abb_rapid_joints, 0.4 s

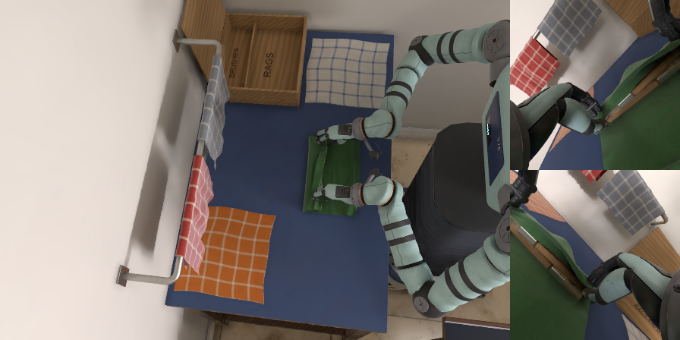R joints 35 35 -56 116 10 -91 102, 488 -98 40, 41 1 -91, 91 0 41, 13, tips 13 27 104, 18 52 106, 3 53 105. L joints 31 29 -52 115 6 -92 96, 485 78 42, 42 0 -91, -91 0 -42, 14, tips 13 -26 104, 18 -52 105, 4 -52 105. Torso joints 235. Base. Camera 506 538 1364, 13 -37 -92, -99 -12 -9
T_ROB_R: MoveAbsJ [34.7,35.4,-56.4,116.1,10.2,-91.4,101.5], vmax, fine, tool0;
T_ROB_R: g_MoveTo 13.4;
T_ROB_R: Set_thumb [12.8,26.6,104.2];
T_ROB_R: Set_index [17.9,52.4,105.5];
T_ROB_R: Set_middle [3.3,52.7,105.0];
T_ROB_L: MoveAbsJ [30.8,28.6,-52.4,114.9,6.3,-91.7,95.8], vmax, fine, tool0;
T_ROB_L: g_MoveTo 13.7;
T_ROB_L: Set_thumb [12.7,-26.0,104.4];
T_ROB_L: Set_index [17.6,-52.4,105.2];
T_ROB_L: Set_middle [3.9,-52.2,105.1];
Set_torso [235.1];
Set_base [0.0,0.0,0.0];

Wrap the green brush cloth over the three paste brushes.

T_ROB_R: MoveAbsJ [33.6,35.3,-56.6,117.1,9.4,-92.1,101.7], vmax, fine, tool0;
T_ROB_R: g_MoveTo 13.5;
T_ROB_R: Set_thumb [12.7,26.4,104.2];
T_ROB_R: Set_index [17.2,52.6,105.4];
T_ROB_R: Set_middle [4.1,53.2,105.1];
T_ROB_L: MoveAbsJ [30.2,28.5,-52.6,115.4,5.7,-91.9,95.9], vmax, fine, tool0;
T_ROB_L: g_MoveTo 13.6;
T_ROB_L: Set_thumb [12.7,-26.3,104.5];
T_ROB_L: Set_index [17.8,-53.2,104.7];
T_ROB_L: Set_middle [3.9,-52.1,105.2];
